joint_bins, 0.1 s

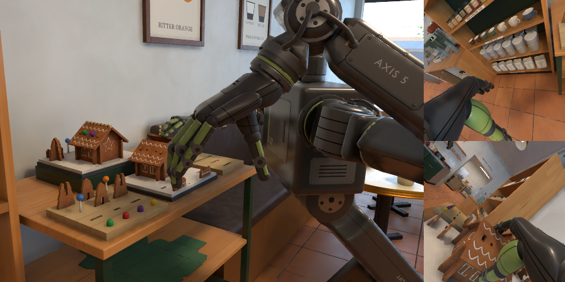R joints 121 121 -122 103 151 -55 -94, 346 -443 933, 58 37 -73, 46 59 66, 93, tips 14 -7 124, 24 102 126, 6 100 126, -10 42 56, -22 42 51. L joints 99 101 -57 127 98 -92 28, 304 399 1086, 0 0 -100, -100 0 0, 96, tips 15 12 123, 21 -106 124, 4 -106 125, -13 -107 122, -28 -104 102. Torso joints 349. Base. Camera 382 860 1236, -14 -97 -22, -99 13 2

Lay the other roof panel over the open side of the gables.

129 128 126 128 128 129 127 207 128 128 128 128 128 128 128 128 128 128 128 128 128 128 128 128 128 128 128 128 128 128 255 128 128 128 128 128 128 128 128 128 128 128 128 128 128 128 128 128 128 128
